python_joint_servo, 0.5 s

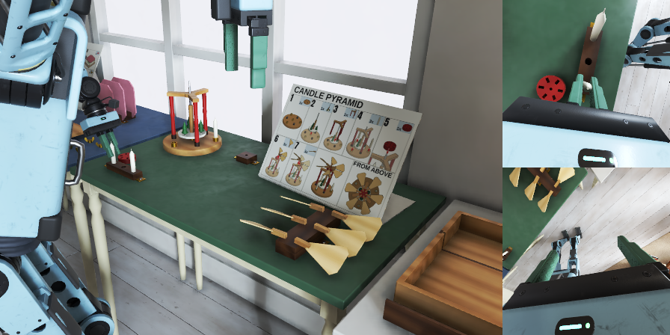R joints -1 126 36 118 -53 87 -137, 352 -320 456, 0 0 -100, 0 -100 0, 110. L joints 65 106 -111 122 112 -16 -79, 179 429 57, 25 -41 -88, -86 -51 0, 13. Torso joints 486. Base. Camera 117 -992 613, 32 86 -41, 94 -34 0
right.servo_j([-0.017, 2.191, 0.629, 2.053, -0.919, 1.522, -2.391])
right.gripper.move(0.110)
left.servo_j([1.128, 1.842, -1.940, 2.134, 1.958, -0.276, -1.372])
left.gripper.move(0.013)
torso.move(0.486)
base.move(0.000, 0.000, 0.000)

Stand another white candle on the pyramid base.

right.servo_j([-0.016, 2.189, 0.629, 2.054, -0.920, 1.523, -2.391])
left.servo_j([1.117, 1.902, -1.883, 2.184, 1.933, -0.324, -1.335])
left.gripper.move(0.000)
